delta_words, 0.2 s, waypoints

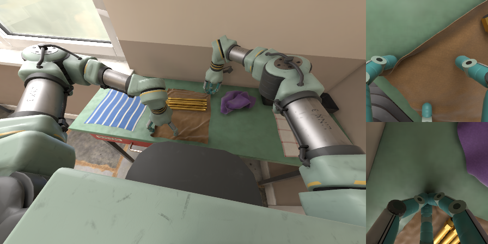R 157 486 538, 0 100 3, -15 3 -99, 0, tips 0 -5 148, 5 4 147, -9 4 148. L -85 487 305, 2 99 12, 16 -12 98, 101, tips 0 55 147, 50 -29 146, -55 -32 146. Base. Head 10 56. Camera 1245, 0 83 56, 100 0 0

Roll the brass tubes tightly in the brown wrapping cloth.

R right 0 open 49t500532475i465478463m538478463 L left 3 away 4 tipaway 0 close 8t500500500i495503501m507504501 B500500500
